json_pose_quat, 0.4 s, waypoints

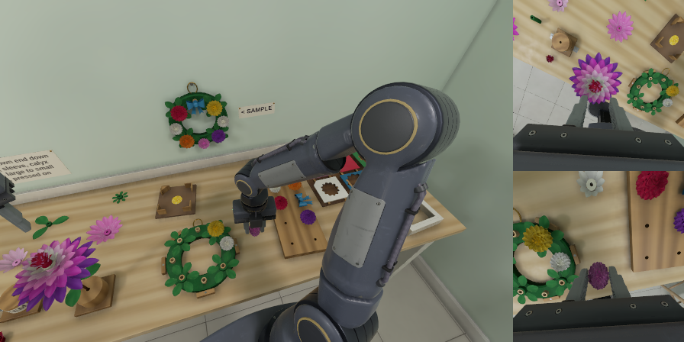R 358 -198 118, 0 0 -100, -35 -94 0, 34. L 447 267 343, 0 0 -100, 20 -98 0, 36. Base. Camera 44 -38 722, 62 -33 -72, -47 -88 0
{"right": {"position": [0.358, -0.198, 0.118], "rotation": [0.001, 0.984, -0.179, -0.001], "gripper": 0.034}, "left": {"position": [0.447, 0.267, 0.343], "rotation": [0.001, 0.995, 0.100, -0.002], "gripper": 0.036}, "base": [0.000, 0.000, 0.000]}

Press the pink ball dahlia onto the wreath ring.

{"right": {"position": [0.336, -0.042, 0.115], "rotation": [-0.001, 0.984, -0.179, -0.002], "gripper": 0.032}, "left": {"position": [0.447, 0.268, 0.343]}}
